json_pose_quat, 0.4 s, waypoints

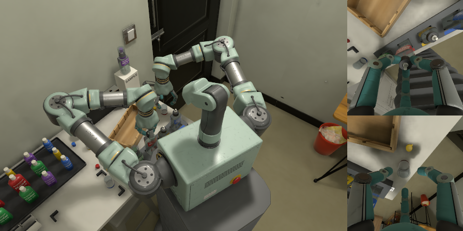R 512 -101 981, 0 0 -100, 37 -93 0, 62, tips 0 -39 147, 34 19 147, -34 19 146. L 316 79 1061, 3 -1 -100, 34 -94 2, 22, tips 0 20 145, 16 -9 145, -17 -7 145. Base. Camera -306 306 1958, 56 -31 -77, -51 -86 -2
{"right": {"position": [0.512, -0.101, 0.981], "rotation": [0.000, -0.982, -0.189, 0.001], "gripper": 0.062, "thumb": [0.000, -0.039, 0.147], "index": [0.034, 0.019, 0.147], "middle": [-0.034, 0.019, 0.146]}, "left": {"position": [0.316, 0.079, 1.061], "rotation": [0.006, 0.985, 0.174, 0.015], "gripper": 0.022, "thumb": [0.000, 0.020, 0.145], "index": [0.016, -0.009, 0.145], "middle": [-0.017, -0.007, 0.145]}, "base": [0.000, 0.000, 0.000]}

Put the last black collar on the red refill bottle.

{"right": {"position": [0.513, -0.101, 0.981], "rotation": [0.000, -0.983, -0.185, 0.000]}, "left": {"position": [0.316, 0.081, 1.059], "rotation": [0.013, 0.949, -0.316, 0.011], "gripper": 0.008, "thumb": [0.000, 0.009, 0.141], "index": [0.003, 0.000, 0.138], "middle": [-0.003, -0.001, 0.138]}, "base": [0.000, 0.000, -0.001]}
